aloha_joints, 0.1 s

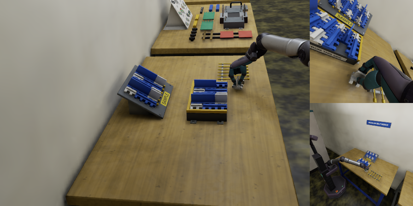R joints 68 60 2 38 31 61 -63, 429 -615 38, 0 0 -100, 97 -25 0, 1, tips 15 38 124, 24 54 125, 6 55 125, -9 41 57, -21 40 52. Torso joints 530. Base. Camera 471 1023 766, 20 -87 -45, -98 -18 -8
[1.184, 1.054, 0.041, 0.670, 0.542, 1.057, -1.100, 0.01, 0.015, 0.038, 0.124, 0.024, 0.054, 0.125, 0.006, 0.055, 0.125, -0.009, 0.041, 0.057, -0.021, 0.040, 0.052, 0.530, 0.000, 0.000, 0.000]

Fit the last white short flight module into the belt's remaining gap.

[1.175, 0.974, 0.027, 0.726, 0.540, 1.041, -1.039, 0.00, 0.016, 0.051, 0.120, 0.023, 0.047, 0.123, 0.006, 0.050, 0.122, -0.009, 0.041, 0.057, -0.021, 0.041, 0.052, 0.530, 0.000, 0.000, 0.000]
